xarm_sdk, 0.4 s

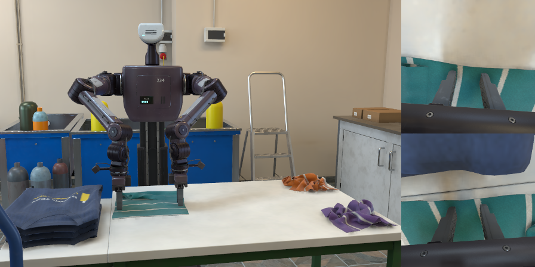R 563 -158 814, 0 0 -100, -100 1 0, 34. L 555 78 814, -1 0 -100, 100 0 -1, 35. Base. Camera 2176 -100 1349, -97 16 -16, 16 99 0
right.set_servo_cartesian([562.8, -158.1, 813.5, 179.9, 0.0, -90.4])
right.set_gripper_position(263)
left.set_servo_cartesian([555.4, 78.2, 813.6, -179.7, -0.1, 89.8])
left.set_gripper_position(268)
base.move(0.0, 0.0, 0.0)

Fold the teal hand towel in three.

right.set_servo_cartesian([560.2, -158.9, 809.6, 179.3, 0.1, -90.4])
right.set_gripper_position(225)
left.set_servo_cartesian([552.7, 78.3, 809.7, -179.6, -0.2, 89.8])
left.set_gripper_position(222)
